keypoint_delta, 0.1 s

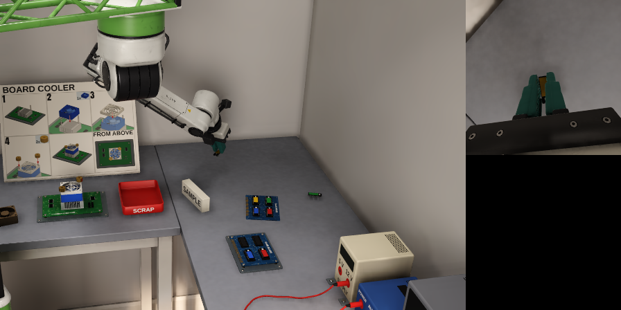R 2 963 1959, 22 85 48, 91 0 -42, 13. Base. Camera 1047, 2 45 89, 100 -5 0

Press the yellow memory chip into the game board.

R495499473532501488506501493 B500500500
